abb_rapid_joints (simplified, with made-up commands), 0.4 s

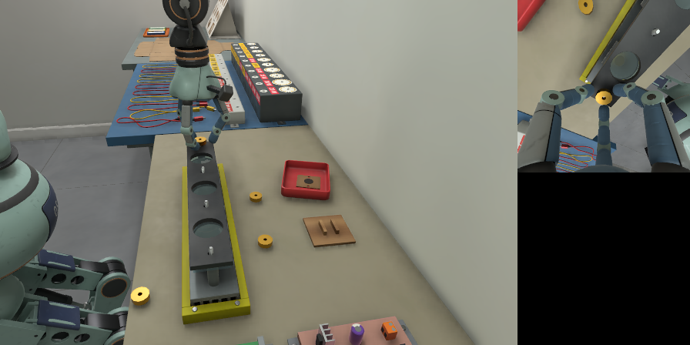R joints 20 9 123 5 38 170, 342 -128 103, 1 -1 -100, -97 22 -1, 33, tips 0 -25 147, 21 12 146, -21 13 146. Torso joints 197. Base. Camera 142 -744 414, 41 75 -52, 88 -47 1
MoveAbsJ [19.5,8.9,123.3,5.1,37.6,169.7], v10, fine, tool0;
g_MoveTo 33.3;
Set_thumb [0.0,-24.6,146.5];
Set_index [21.3,12.2,146.4];
Set_middle [-21.2,12.9,146.2];
Set_torso [197.4];
Set_base [0.0,0.0,0.0];

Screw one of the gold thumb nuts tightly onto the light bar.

MoveAbsJ [19.8,9.1,123.0,5.9,38.1,130.9], v10, fine, tool0;
Set_thumb [0.0,-25.0,146.5];
Set_index [21.2,12.1,146.5];
Set_middle [-21.5,13.0,146.2];
Set_base [-0.1,0.1,0.0];
